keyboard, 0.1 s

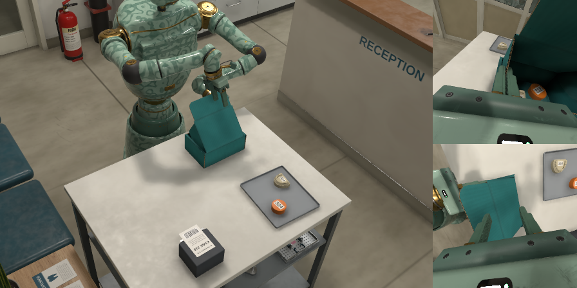R 83 1213 1517, 26 96 -7, 57 -21 -80, 57. L 127 1347 1580, 59 20 -78, -79 -3 -61, 2. Base. Camera 1466, 4 69 72, 100 -5 0

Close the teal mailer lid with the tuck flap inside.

L> x2
